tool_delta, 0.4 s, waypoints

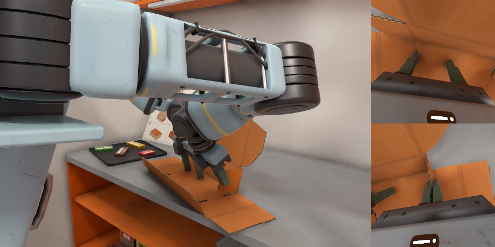R 102 311 760, 44 86 24, 48 -1 -88, 3. L 25 344 919, 20 97 11, 48 0 -88, 71. Base. Camera 361, 0 20 98, 100 1 0

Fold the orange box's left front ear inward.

R476498514501496499497 L497499513500500499500 B500500500
